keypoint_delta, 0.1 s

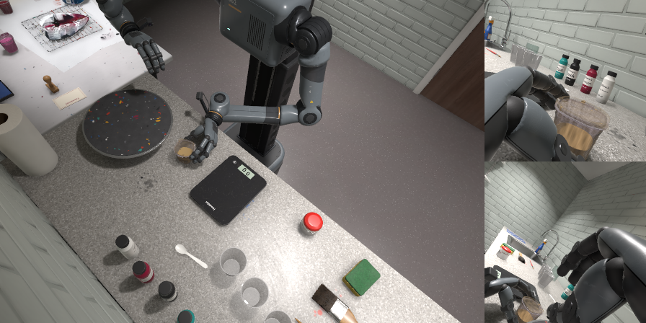R -219 720 785, 42 71 -57, 41 -71 -58, 36, tips 16 21 124, 26 73 125, 6 73 124, -15 74 121. L -104 889 573, -71 41 -57, -46 34 82, 83, tips 17 3 124, 28 -96 125, 6 -97 125, -13 -40 67. Camera 928, 8 85 52, 100 -9 0

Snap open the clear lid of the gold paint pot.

R500500500t500500500i500499500m500500500r500500500 L495503496503498496498501504t500497500i500495500m500504500r500500500
